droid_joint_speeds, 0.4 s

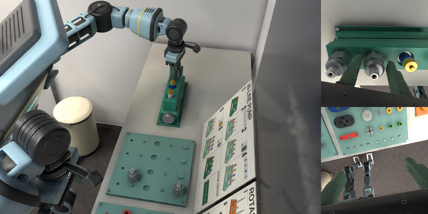R joints 151 52 -86 103 -61 114 -123, 423 -280 378, 0 0 -100, 0 -100 0, 110. L joints 132 62 -110 74 99 -86 -3, 545 509 131, -1 0 -100, -23 -97 1, 46. Torso joints 403. Base. Camera 675 -589 982, -13 71 -69, 99 17 -1

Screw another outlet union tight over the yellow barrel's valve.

[0.00, 0.00, 0.00, 0.00, 0.00, 0.00, 0.00, 0.00, 0.06, -0.01, -0.08, 0.02, 0.02, 0.03, 2.09, 0.58, -0.001, 0.000, 0.000, 0.000]
